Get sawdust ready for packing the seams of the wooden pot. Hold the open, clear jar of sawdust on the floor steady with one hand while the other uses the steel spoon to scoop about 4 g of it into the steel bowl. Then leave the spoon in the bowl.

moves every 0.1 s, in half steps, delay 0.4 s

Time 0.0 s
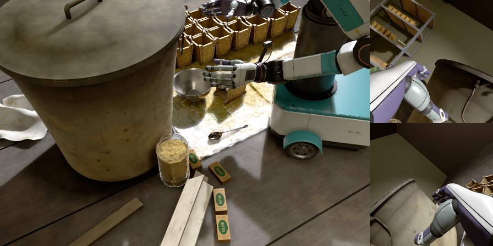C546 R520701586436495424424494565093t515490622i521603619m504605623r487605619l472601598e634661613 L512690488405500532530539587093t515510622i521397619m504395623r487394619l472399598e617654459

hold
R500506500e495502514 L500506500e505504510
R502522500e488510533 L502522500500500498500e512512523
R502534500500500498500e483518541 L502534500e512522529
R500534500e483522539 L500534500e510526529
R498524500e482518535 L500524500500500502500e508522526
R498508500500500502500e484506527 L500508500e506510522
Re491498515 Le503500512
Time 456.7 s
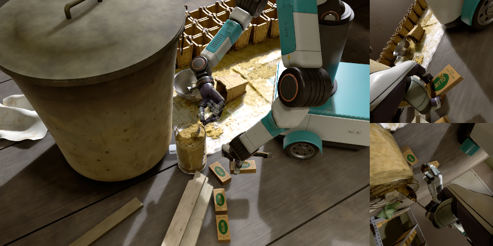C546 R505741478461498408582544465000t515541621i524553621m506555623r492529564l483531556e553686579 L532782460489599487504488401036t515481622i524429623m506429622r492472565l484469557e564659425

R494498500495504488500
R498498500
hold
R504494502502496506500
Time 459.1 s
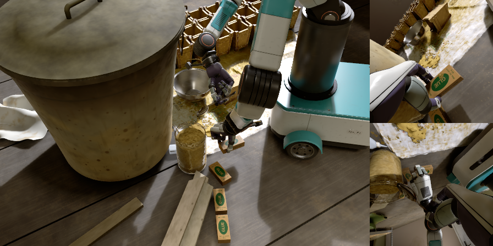C546 R518735497489511401566575501000t515541621i524553621m506555623r492529564l483531556e547683606 L524784489496598482543485411036t515481622i524429623m506429622r492472565l484469557e538663431

R522512591507500520500e539472575 L468504528502464506500
R521512593507502520500e541466571 L463502521505464508500e524522522
R519512593507502520500e545464567 L465502515505466508500e528522522
R521512593507502520500e547464563 L465502513503466508500
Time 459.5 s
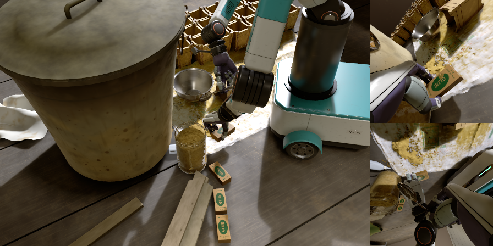C546 R523739517491520403552584513000t515541621i524553621m506555623r492529564l483531556e552679623 L518786503500598481565486426036t515481622i524429623m506429622r492472565l484469557e536670441

R521514593507502520500e546462559 L463502513503464510500
R521512593507502520500e546458555 L465502513505464510500
R521512593507502518500e544456549 L465502515505466508500
R521514593507502518500e541454545 L463500515505466508500
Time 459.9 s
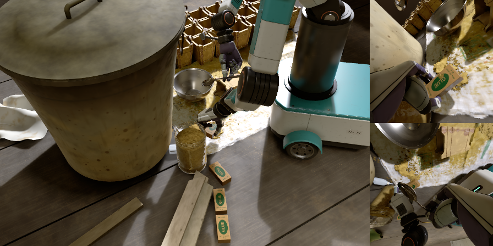C546 R528741537486524404539590517000t515541621i524553621m506555623r492529564l483531556e562672639 L510786508500599484584492446036t515481622i524429623m506429622r492472565l484469557e540676446

R520512585507502518500e537458537 L465502515503466508500
R517510575507502516500e530462532 L467502512503466510500
R512508555505502512500 L471504510503464510500
R509504535503500508500 L478504506501466510500
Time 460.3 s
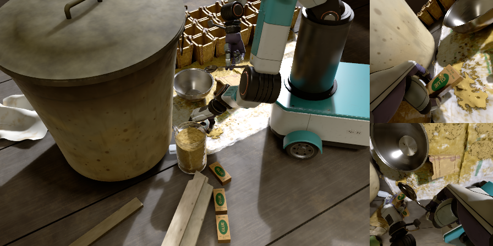C546 R532745558481528406527594522000t515541621i524553621m506555623r492529564l483531556e572663651 L502787511497599487595499470036t515481622i524429623m506429622r492472565l484469557e543680453

R505502518502500504500 L484506501499466512500
L488506497497466512500
L492506495497466512500
R500498500 L494506494497466512500
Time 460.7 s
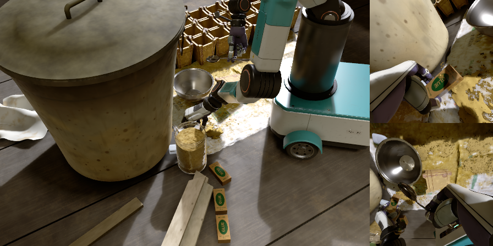C546 R535747572477529407518595526000t515541621i524553621m506555623r492529564l483531556e579655658 L495788513495599488600505494036t515481622i524429623m506429622r492472565l484469557e545684461

L494506496497468512500
L492506499497472510500
L494504496499480508500
L496502496498486506500
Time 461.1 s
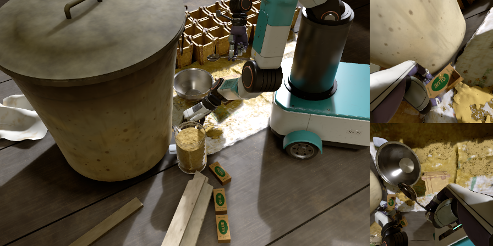C546 R536747574477530407516595527000t515541621i524553621m506555623r492529564l483531556e580654659 L492790512489598484596515522036t515481622i524429623m506429622r492472565l484469557e548688472

hold
hold
L500500500500500500500
hold
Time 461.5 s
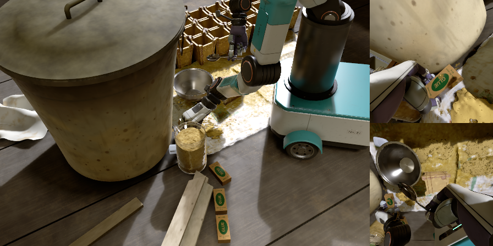C546 R535747574477530407516595527000t515541621i524553621m506555623r492529564l483531556e580654659 L491791511485597480589522540036t515481622i524429623m506429622r492472565l484469557e548690481

hold
L500510500
L500520500
L500520502
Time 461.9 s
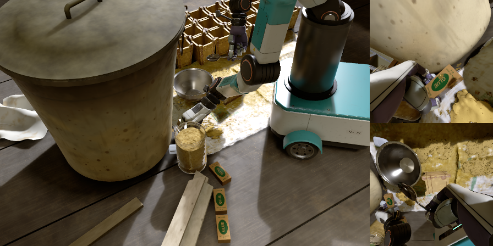C546 R535747574477530407516595527000t515541621i524553621m506555623r492529564l483531556e579654659 L490791511485597479588522541036t515481622i524429623m506429622r492472565l484469557e548690483

Rt503511495 L500516502
L500508504502506498500
L501502508502516496500
L501500512502524496500
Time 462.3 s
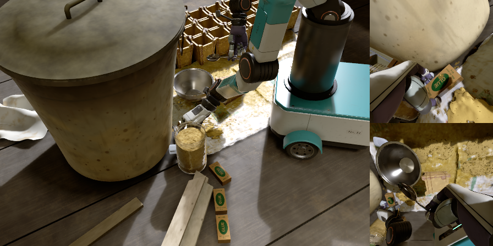C546 R536747574477530407516595527000t515541621i524553621m506555623r492529564l483531556e580654659 L490794511485597479588522541036t515481622i524429623m506429622r492472565l484469557e547690486

L501500518502530494500e492496471
L501500518502534494500
L503500518502536494500
L515500513501532490500
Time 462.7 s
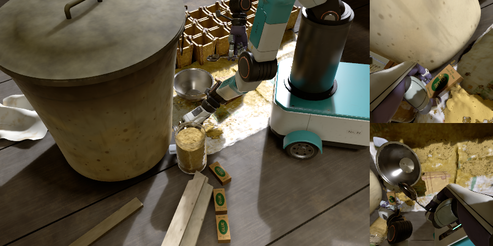C546 R536747574477530407516595527000t516541621i524554621m506555623r492529564l483531556e580654659 L490796513485597481592520534036t515481622i524429623m506429622r492472565l484469557e547690487

L525500508501528488500
L531502508501524488500
L530500506501522490500
L524500504501518492500
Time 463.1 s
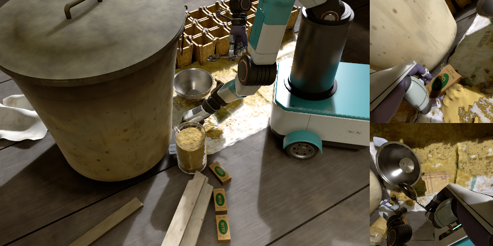C546 R536747574477530407516595527000t516541621i524554621m506555623r492529564l483531556e580653659 L491796516486598485598516513036t515481622i524429623m506429622r492472565l484469557e545689480

L514498503502512494500
L499486508500510500500
L487474517500512504500
L480474526502518506500
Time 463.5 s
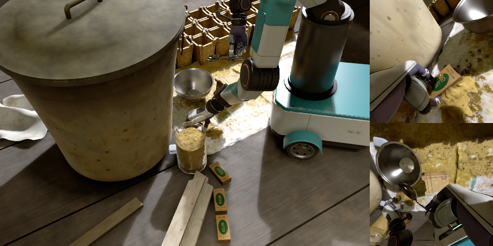C546 R536747574477530407516595527000t516541621i524554621m506555623r492529564l483531556e580653659 L498796518492599488599507492036t515481622i524429623m506429622r492472565l484469557e546688473

L476484532503524508500
L475494538503530508500
L475500540502532506500
L477504538502530506500e469498518
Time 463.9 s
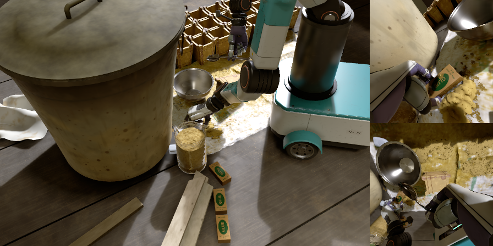C546 R536747574477530407516595527000t516541621i524554621m506555623r492529564l483531556e580653659 L498794521491599489599507484036t515481622i524429623m506429622r492472565l484469557e546687469

L482508533502526506500
L487516521502520504500
Rt501511495i499495498 L497522508500512500500
L510516495500506498500
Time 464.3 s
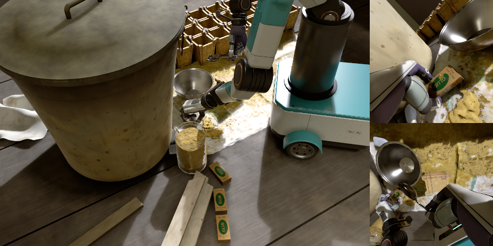C546 R536747574477530407516595527000t516541621i524554621m506555623r492529564l483531556e580653659 L491792530484598494591513461036t515481622i524429623m506429622r492472565l484469557e541686471

L519504489498502496500
L525500486496500494500
L527500486495500492500
L527500484497500492500
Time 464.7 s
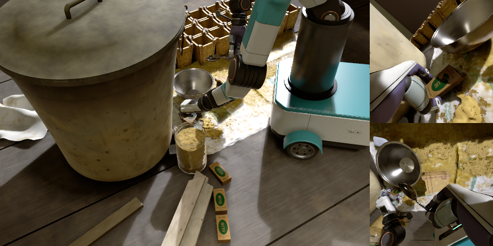C546 R536747574477530407516595527000t516541621i524554621m506555623r492529564l483531556e579654659 L490796533481598497585514450036t515481622i524429623m506429622r492472565l484469557e537687476

L525500484498500494500
L523500484496500494500
L519496489
L506482494498500496500
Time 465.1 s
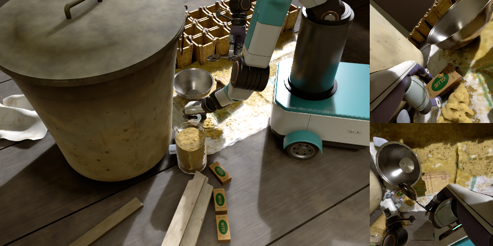C546 R536747574477530407516595527000t516541621i524554621m506555623r492529564l483531556e579653659 L495796530486599494586509449036t515481622i524429623m506429622r492472565l484469557e539687473

L500466494498498494500
L515464487495498492500
L542476473495498490500
L565490459495496490500
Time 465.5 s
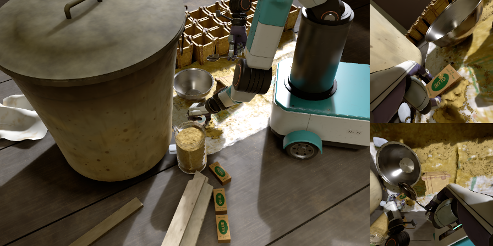C546 R536747574477530407516595527000t516541621i524554621m506555623r492529564l483531556e579653659 L500796527490599492586505449036t515481622i524429623m506429622r492472565l484469557e540686469

L579500450493494490500e525488460
L584504446493494490500
L581506450495494490500
L561516461497496492500
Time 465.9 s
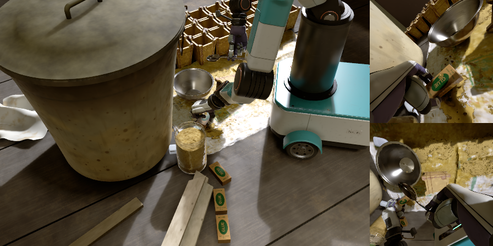C546 R536747574477530407516595527000t516541621i524554621m506555623r492529564l483531556e579653659 L506789523496599489587498450036t515481622i524429623m506429622r492472565l484469557e540683460

L538528475498498494500
L517532489498498496500
L504528498
L490516505
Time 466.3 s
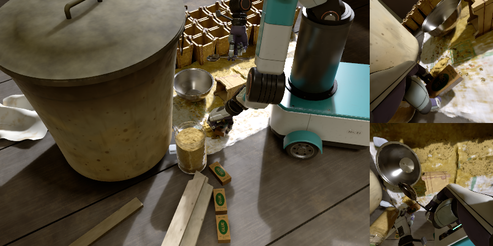C546 R536747574477530407516595527000t516541621i524554621m506555623r492529564l483531556e580654659 L522790513503599485588490454036t515481622i524429623m506429622r492472565l484469557e547680452

L478504506
L473498508
L473498508
L473498508
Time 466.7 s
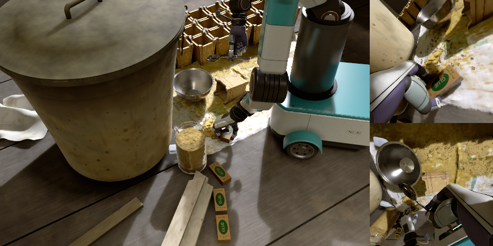C546 R535747574477530407516595527000t516541621i524554621m506555623r492529564l483531556e579654659 L527797510506599484589487455036t515481622i524429623m506429622r492472565l484469557e550682454

L474500506
L476500506
L482496505
L492482501500504500500
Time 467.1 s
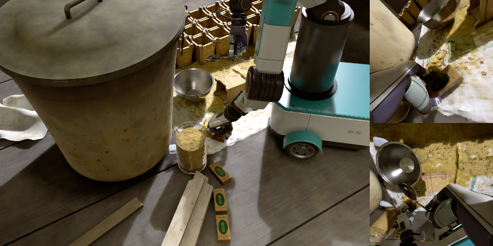C546 R536747574477530407516595527000t516541621i524554621m506555623r492529564l483531556e580654659 L521797511506598484589487455036t515481622i524429623m506429622r492472565l484469557e547682456

L502468494500508502500
L505466492500510500500
L506472494500508500500
L502484498500504500500
